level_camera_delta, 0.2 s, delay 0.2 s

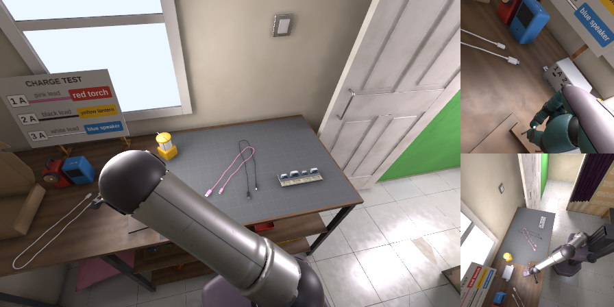R -392 742 436, 0 100 0, -61 0 80, 0, tips 15 37 124, 16 53 126, 7 44 71, -10 40 64, -21 40 57. Base. Camera 808, 0 74 68, 100 0 0

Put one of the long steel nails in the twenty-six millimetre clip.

R513448503499504503500t501502500i500498499m500500500r500500500l500500500
